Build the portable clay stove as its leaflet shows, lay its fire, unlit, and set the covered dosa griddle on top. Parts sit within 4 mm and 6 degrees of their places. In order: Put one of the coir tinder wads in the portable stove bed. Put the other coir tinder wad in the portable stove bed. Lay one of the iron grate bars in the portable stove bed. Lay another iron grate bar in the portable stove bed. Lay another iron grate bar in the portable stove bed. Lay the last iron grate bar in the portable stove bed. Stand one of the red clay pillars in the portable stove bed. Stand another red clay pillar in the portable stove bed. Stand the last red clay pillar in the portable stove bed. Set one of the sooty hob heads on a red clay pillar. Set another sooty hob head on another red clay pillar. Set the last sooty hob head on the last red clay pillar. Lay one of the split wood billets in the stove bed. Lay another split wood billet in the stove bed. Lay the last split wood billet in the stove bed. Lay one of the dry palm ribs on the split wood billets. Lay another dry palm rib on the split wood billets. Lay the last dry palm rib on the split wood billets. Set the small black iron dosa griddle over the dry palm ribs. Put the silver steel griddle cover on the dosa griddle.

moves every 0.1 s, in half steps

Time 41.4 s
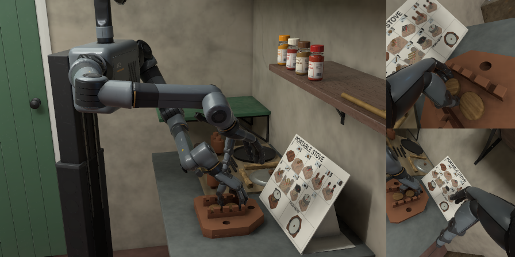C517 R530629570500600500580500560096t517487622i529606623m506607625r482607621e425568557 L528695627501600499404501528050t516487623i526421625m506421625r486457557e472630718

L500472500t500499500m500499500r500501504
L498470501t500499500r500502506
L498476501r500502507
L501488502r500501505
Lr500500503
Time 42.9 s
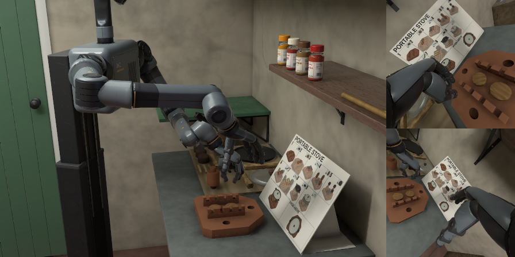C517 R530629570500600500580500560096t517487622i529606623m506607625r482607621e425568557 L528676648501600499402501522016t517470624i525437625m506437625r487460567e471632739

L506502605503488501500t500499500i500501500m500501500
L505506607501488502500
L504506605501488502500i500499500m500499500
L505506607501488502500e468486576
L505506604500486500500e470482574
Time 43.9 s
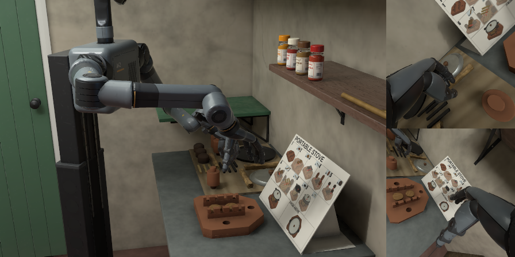C517 R530629570500600500580500560096t517487622i529606623m506607625r482607621e425568557 L531679706500600500400500498015t517469624i525438624m506438624r487460567e453624779

L504510605500488500500e464462554
L504516602500490500500e468460550
L505526599500492500500e470464541
L505538592500492500500e471472528
L504546572502494499500e478488514
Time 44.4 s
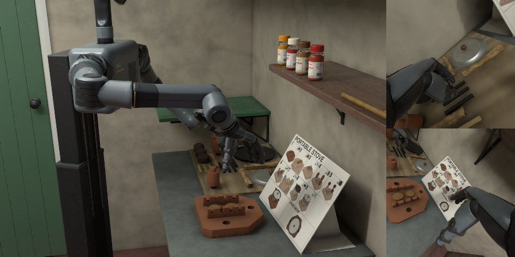C517 R530629570500600500580500560096t517487622i529606623m506607625r482607621e425568557 L532685733500600499401500489015t517469624i525438624m506438624r487460567e443614791

L503554548502496499500
L502550525
L498538508
L498522501
hold
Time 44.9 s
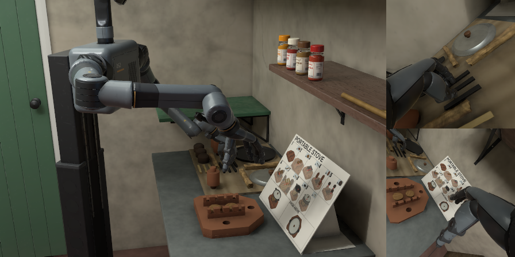C517 R531629570500600500580500560096t517487622i529606623m506607625r482607621e425568557 L532696740500600500401500488015t517469624i525438624m506438624r487460567e441616790

hold
L500500500
hold
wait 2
L501504497501498502500
L502508496
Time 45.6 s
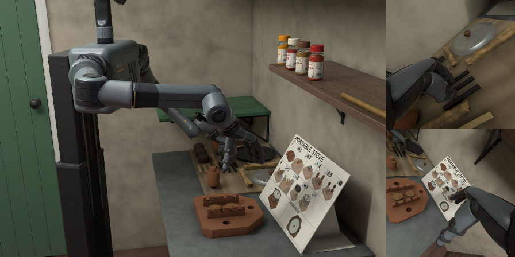C517 R530629570500600500580500560096t517487622i529606623m506607625r482607621e425568557 L532697739500600500401500487015t517469624i525438624m506438624r487460567e441617789

L502512496
L502514499
L500516500
L498514501
L498510501
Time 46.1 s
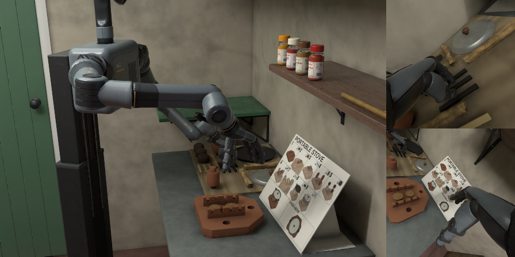C517 R530629570500600500580500560096t517487622i529606623m506607625r482607621e425568557 L532700739500600500401500487014t517469624i525438624m506439624r487460567e442619787

L498510501
L498510501i500499501
hold
L501508502m500497502
Lm500496502
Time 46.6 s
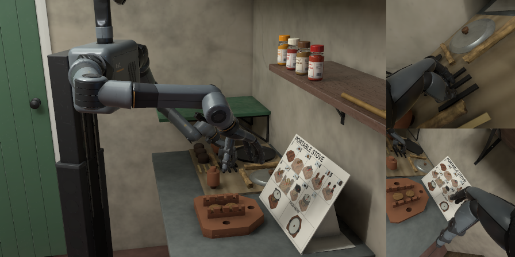C517 R530629570500600500580500560096t517487622i529606623m506607625r482607621e425568557 L532701739500600501401500487013t517469624i525438625m506441623r487460567e441619787

hold
Lm500495503
Lm500495503
Lm500495502
Lt500495500i499506500m500503501
Lm500505500
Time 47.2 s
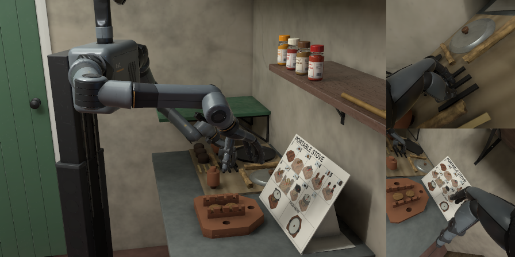C517 R530629570500600500580500560096t517487622i529606623m506607625r482607621e425568557 L532701739500600501401500487010t517467624i525440625m506440625r487460567e441620787

Lt500495500i499507499m500506499
L498504501t500501500i499506499m500504499
Lt501494498i500504499m500503499
Lt501487496i500506498m500505498r500500497
Lt502482494i499507497m500507497
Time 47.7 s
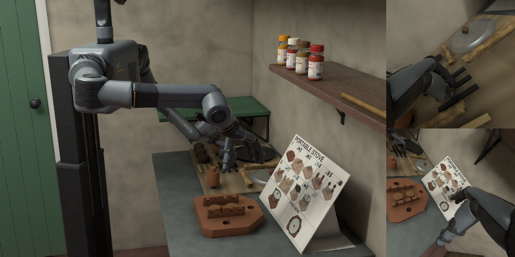C517 R530629570500600500580500560096t517487622i529606623m506607625r482607621e425568557 L532702739500600500401500487006t516465624i524444625m506443625r487460565e441619787

Lm500507496r500500497
Lt502483494i499509496m500508496r500500497
Li499509497r500500497
Lr500500497
hold
Lr500499497
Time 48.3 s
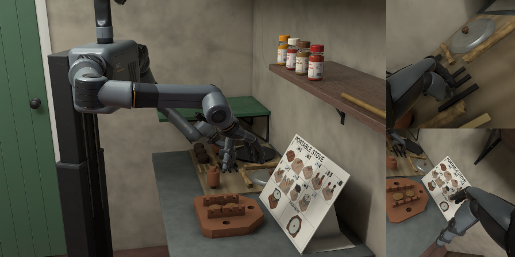C517 R530629570500600500580500560096t517487622i529606623m506607625r482607621e425568557 L532702739500600501401500487005t516465623i524443625m506444625r487460560e441619787

L498494501
L497476499
L498452494r500499498e504478517
L496428483e507474522
L492416465499500498500e507480515
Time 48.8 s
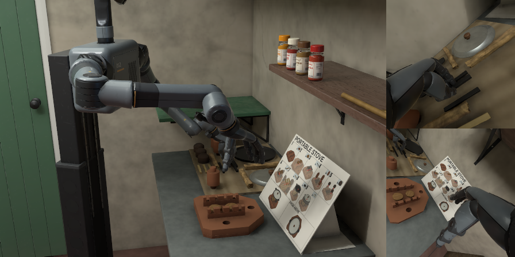C517 R531629570500600500580500560096t517487622i529606623m506607625r482607621e425568557 L532692737500600500401500487005t516465623i524443625m506444625r487458557e442616790

L487418444501500497500e508496502
L485428429502500496500e513512487
L482444417501500494500e518528472
L481456408501500494500e520536461
L479466402501500494500e525544450
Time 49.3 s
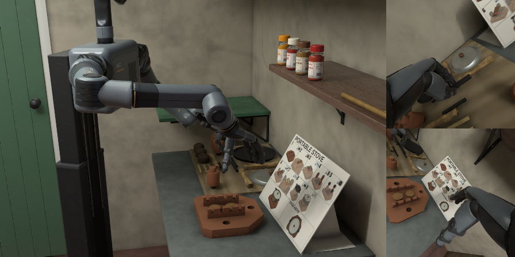C517 R530629570500600500580500560096t517487622i529606623m506607625r482607621e425568557 L527674717505600501401505487005t516465623i524443625m506444625r486458556e445620785

L476474401500500493500e527544442
L475482399500500493500
L477486398500500493500
L477492398500500493500
L477494398500500493500e525532422
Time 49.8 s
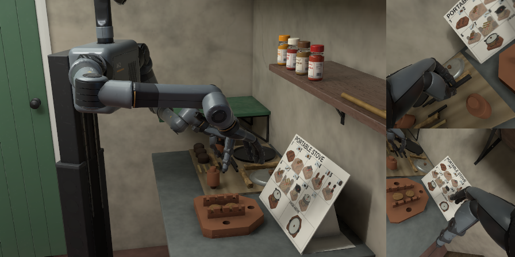C517 R530629570500600500580500560096t517487622i529606623m506607625r482607621e425568557 L522669693511599502402511486005t516465623i524443625m506444625r486458556e451632767

L475496399502500492500e527526420
L475496399502502492500e522522417
L476498397500502493500e516518414
L476498397500500493500e513512410
L475498399500500493500e513506410
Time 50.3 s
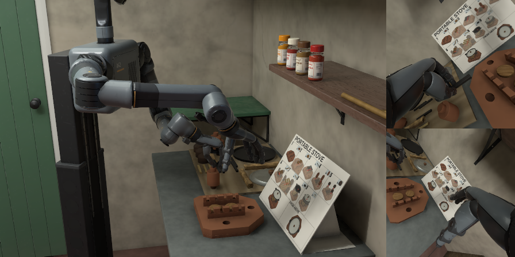C517 R531629570500600500580500560096t517487622i529606623m506607625r482607621e425568557 L516669665519598503403519487005t516465623i524443625m506444625r486458556e457637743

L475500399500500493500e511502410
L475504399500500493500e507496407
L476510401500502493500
L478520407500502496500
L479528420500500496500e513480427
